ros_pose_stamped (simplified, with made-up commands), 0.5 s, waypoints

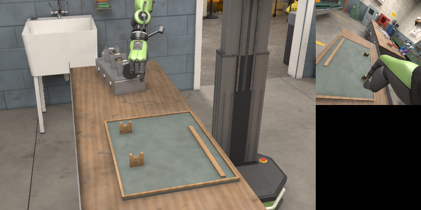R 399 -624 1052, 0 1 -100, 95 -31 -1, 0, tips 15 36 124, 16 59 125, 7 44 63, -10 42 56. Base. Camera 1707 -806 1562, -89 16 -43, 19 98 -1
pose: {position: {x: 0.3995, y: -0.6238, z: 1.0518}, orientation: {x: -0.808, y: -0.589, z: 0.000, w: 0.004}}
gripper: {position: 0.0005}
thumb: {thumb_x: 0.0154, thumb_y: 0.0360, thumb_z: 0.1242}
index: {index_x: 0.0160, index_y: 0.0589, index_z: 0.1251}
middle: {middle_x: 0.0068, middle_y: 0.0441, middle_z: 0.0628}
ring: {ring_x: -0.0098, ring_y: 0.0422, ring_z: 0.0556}
base: {forward: 0.0000, left: 0.0000, turn_left: 0.000}

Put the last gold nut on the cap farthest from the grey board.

pose: {position: {x: 0.3918, y: -0.6268, z: 1.0528}, orientation: {x: -0.808, y: -0.589, z: -0.004, w: 0.003}}
thumb: {thumb_x: 0.0168, thumb_y: 0.0477, thumb_z: 0.1204}
index: {index_x: 0.0175, index_y: 0.0483, index_z: 0.1212}
middle: {middle_x: 0.0067, middle_y: 0.0441, middle_z: 0.0627}
ring: {ring_x: -0.0098, ring_y: 0.0423, ring_z: 0.0556}
base: {forward: -0.0994, left: 0.0114, turn_left: -0.234}
